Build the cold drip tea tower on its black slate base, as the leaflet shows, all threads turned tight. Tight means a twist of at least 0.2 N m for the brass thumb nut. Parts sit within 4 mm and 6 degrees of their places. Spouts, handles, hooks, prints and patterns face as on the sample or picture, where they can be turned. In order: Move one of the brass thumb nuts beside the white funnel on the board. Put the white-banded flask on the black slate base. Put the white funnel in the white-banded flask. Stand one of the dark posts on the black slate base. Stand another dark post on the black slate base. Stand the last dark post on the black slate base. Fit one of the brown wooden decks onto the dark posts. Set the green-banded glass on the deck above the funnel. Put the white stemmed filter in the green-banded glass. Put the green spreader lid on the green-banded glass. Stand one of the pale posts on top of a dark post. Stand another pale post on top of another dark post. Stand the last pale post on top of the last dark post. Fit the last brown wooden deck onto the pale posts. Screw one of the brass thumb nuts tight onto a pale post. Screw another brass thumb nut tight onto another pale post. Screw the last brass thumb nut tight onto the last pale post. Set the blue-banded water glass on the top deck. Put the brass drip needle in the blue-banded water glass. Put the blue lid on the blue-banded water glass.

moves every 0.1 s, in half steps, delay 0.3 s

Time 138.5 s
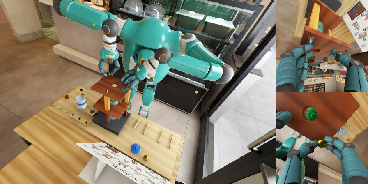C542 R476603397496600499402496483016t500482645i512515646m488515646e414541437 L499604375436577495507499400051t500534645i512466647m488467647e610569375

hold
Rt500508497i500493498m500493498
R500502500500496500500t500503499i500498499m500498499
R500500500498492495500t500499500i500501500m500501500
R500498500499480490500t500498500i500502500m500502500
R500498500499446493500t500497500i500503500m500503500
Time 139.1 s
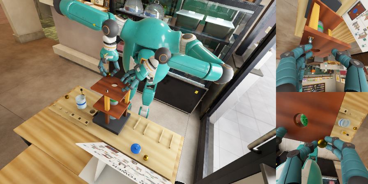C542 R476603397496600501401496510016t500482644i512515646m488515646e415541437 L499604375436577495507499400051t500534645i512466647m488467647e610569375

R500500500499414497500
R502500501498398499500t500498500e497508501
R500500500498394499500t500501500
R498500499500396500500t500501500i500501500m500501500
R497502501500396500500m500501500
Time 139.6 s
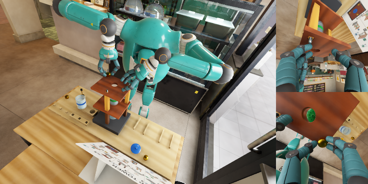C542 R476603397501600500404501472023t500479645i512519646m488519646e412543438 L499604375436577495507499400051t500534645i512466647m488467647e610569375

R499500502500394500500i500502500m500502500
R499500502500394500500t500499501i500502500e498508499
R498500499500396500500t500498501i500502500 Li500497501
R498500499500396500500m500501500
R498502499500394500500
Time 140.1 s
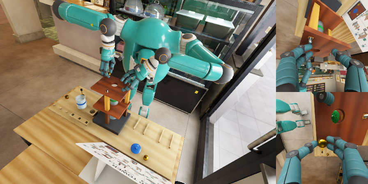C542 R476603398501600500472500404024t500479645i512520646m488520646e412547438 L499604375436577495507499400051t500534645i512466647m488467647e610569375

R498500499500394500500
R498500499500396500500e499506497
R499500497500396500500
R499502497500394500500
R499500497498394499500 Li500497501
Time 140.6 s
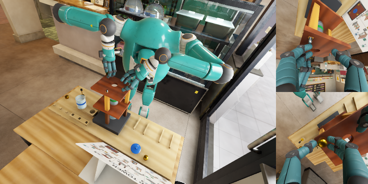C542 R475603398501600500566499424027t500477646i512522647m488522646e411550437 L499604375436577495507499400051t500534645i512466647m488467647e610569375

R500500500500396500500
R500500500500396500500e502506496
R501502498500396500500
R501500498500394500500
R501500498500394500500
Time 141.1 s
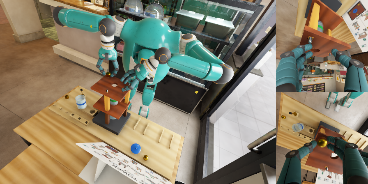C542 R475603397501600500599499514027t500477646i512522647m488522646e411553436 L499604375436577495507499400051t500534645i512466647m488467647e610569375

R501502498498396499500 Li500498501
R500502500498396499500e500506500
R500500500500394500500
R500500500499394502500
R502502501500396500500 Li500497500
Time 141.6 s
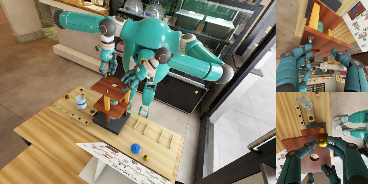C542 R475603397501600500542500591027t500477646i512522647m488522646e411557435 L499604375436577495507499400051t500534645i512466647m488467647e610569375

R502500501500396500500
R501500498500402500500
R500500500500440500500e500500500 L500506500
R500500500500478500500
Li500498501
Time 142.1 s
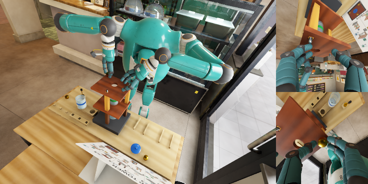C542 R476603397501600500447501585027t500477646i512522647m488522646e412560434 L499604375436577495507499400051t500534645i512466647m488467647e610569375

hold
R500500500500502500500t500504500i500496500m500496500
Rt500505500i500495500m500495500
Rt500505500
R498500499500502500500t500503499i500498499m500498499
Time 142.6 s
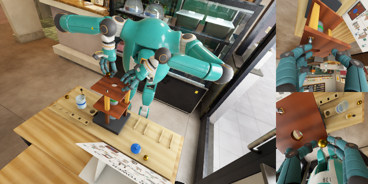C542 R476603397501600500426501567027t500477646i512522647m488522646e412560434 L499604375436576495507499400051t500534645i512466646m488467647e610569375

Rt500509497i500493498m500494498
Rt500515494i500489496m500489496 Li500498501
R500500500500510500500
R500500500500546500500i500489497
R498500499500586500500t500512495i500490497m500491497
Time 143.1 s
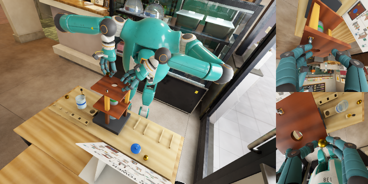C542 R476603397501600500427501568019t500482645i512518646m488518646e412560434 L499604375436576495507499400051t500534645i512466646m488467647e610569375

R498500499500604500500i500491497m500492497
R498500499500608500500t500510496i500492497m500493498
R498500499500608500500e500482504
R498500499500606500500t500509496
R499500502500606500500t500509497i500493498
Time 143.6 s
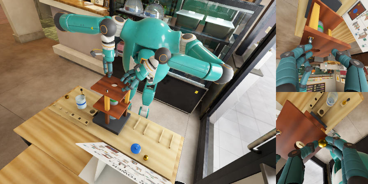C542 R476603397501600500472501596016t500483645i512517646m488516646e412559435 L499604375436576495507499400051t500534645i512466647m488467647e610569375

R499500502500608500500m500494498
R500500500500608500500
R500500500501608498500e499484506
R499500502501608498500
R499500502500608500500
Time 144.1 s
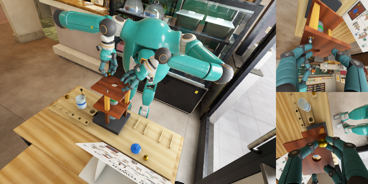C542 R475603397500600499567500574017t500483645i512517646m488516646e411555436 L499604375436577495507499400051t500534645i512466647m488467647e610569375

R500500500500608500500t500508497i500494498
R500500500500606500500m500495499
R502500501500608500500e501484503
R502500501500608500500
R502500501501608498500
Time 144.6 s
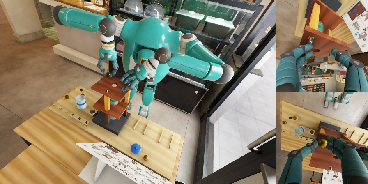C542 R475603397501600499598499481017t500483645i512517646m488516646e411552437 L499604375436577495507499400051t500534645i512467647m488467647e610569375

R503500499501608498500
R501500498500606500500t500508497i500495498e504484502
R501500498500606500500
R501500498500608500500t500506498i500496499m500496499
R501500498500608500500 Li500497501
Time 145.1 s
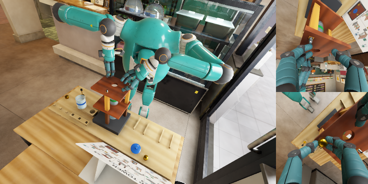C542 R475603398501600499545499411017t500482645i512517646m488517646e411549438 L499604375436577495507499400051t500534645i512467647m488467647e610569375

R501500498500608500500t500505498i500497499m500497499e505480503
R501500498501608498500
R501500498501608498500
R501500498500608500500
R501500498500608500500t500506498i500496499 Li500497501
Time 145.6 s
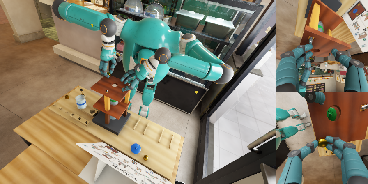C542 R476603398500600499439500421017t500482645i512517646m488517647e412545438 L499604375436577495507499400050t500534645i512467647m488467647e610569375

R499500497500600500500m500496499
R499500497502562501500i500495499
R501500498500522500500 Li500496500
R500500500
hold
